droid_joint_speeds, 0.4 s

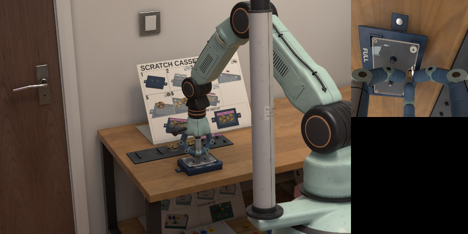R joints -21 41 95 -7 36 40, 486 193 27, 3 -1 -100, 97 -23 3, 15, tips 0 -16 132, 13 8 133, -13 7 132. Torso joints 268. Camera -1219 729 879, 90 -24 -37, -27 -96 -2

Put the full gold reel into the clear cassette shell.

[0.01, -0.02, -0.06, 0.05, 0.09, 0.01, 0.71, 0.000, -0.034, 0.001, 0.031, 0.015, 0.000, -0.030, 0.017, 0.001, 0.000]
